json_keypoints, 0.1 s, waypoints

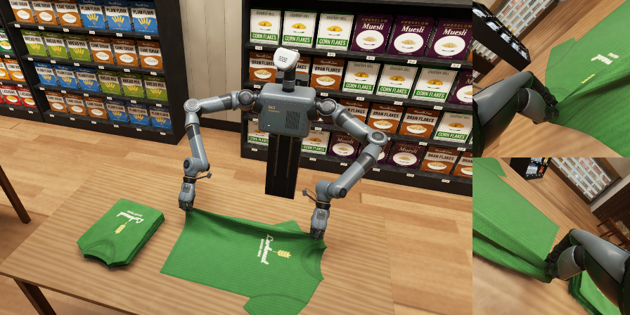R 620 -361 107, 1 0 -100, 100 -1 1, 0, tips 15 37 124, 24 49 125, 6 50 125, -13 48 121. L 620 241 108, 0 0 -100, -100 0 0, 1, tips 16 -34 124, 24 -52 125, 6 -51 125, -13 -49 121. Base. Camera 1628 168 1253, -77 -22 -60, -28 96 0
{"right": {"points": [619.0, -360.0, 226.9, 609.9, -360.5, 106.8, 629.9, -360.6, 107.0], "thumb": [15.2, 36.7, 123.7], "index": [23.7, 49.3, 124.6], "middle": [5.6, 50.3, 125.4], "ring": [-12.6, 47.8, 120.5]}, "left": {"points": [619.1, 240.8, 227.9, 609.3, 240.7, 107.9, 629.8, 240.6, 108.0], "thumb": [16.5, -34.4, 124.2], "index": [23.9, -51.7, 125.3], "middle": [5.6, -51.0, 125.4], "ring": [-12.7, -48.8, 121.1]}, "base": [0.0, 0.0, 0.000]}

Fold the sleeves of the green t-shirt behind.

{"right": {"points": [628.1, -360.8, 241.4, 619.6, -361.0, 121.3, 640.0, -361.3, 121.6], "thumb": [22.5, 77.0, 101.8], "index": [21.7, 24.8, 111.7], "middle": [5.6, 37.3, 117.4], "ring": [-12.2, 48.4, 121.4]}, "left": {"points": [629.2, 240.0, 242.6, 619.2, 240.0, 122.6, 639.2, 240.0, 122.6], "thumb": [22.4, -76.2, 102.3], "index": [21.8, -25.8, 112.0], "middle": [5.6, -38.0, 118.2], "ring": [-12.2, -48.1, 121.3]}}
